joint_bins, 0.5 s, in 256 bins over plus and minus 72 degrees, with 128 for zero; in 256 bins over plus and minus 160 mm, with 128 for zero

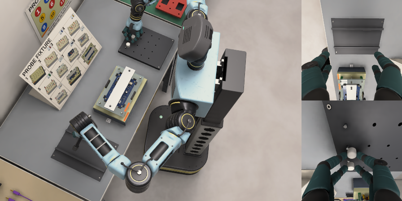R joints 101 89 -129 117 -86 52 38, 372 -319 26, 9 33 -94, -96 28 0, 18, tips 18 -17 132, 19 18 132, -19 15 131, -19 -17 131. L joints 116 66 -117 108 -81 84 23, 451 304 178, 0 0 -100, 96 -28 0, 103, tips 19 60 131, 19 -60 131, -19 -60 131, -19 60 132. Torso joints 768. Base. Camera 174 660 1672, 2 -36 -93, -99 -16 4

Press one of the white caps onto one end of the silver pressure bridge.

130 130 130 130 128 132 129 0 128 144 120 128 105 114 128 106 116 128 151 116 128 128 128 128 128 128 128 236 128 128 128 128 128 128 128 128 128 128 128 128 128 128 128 128
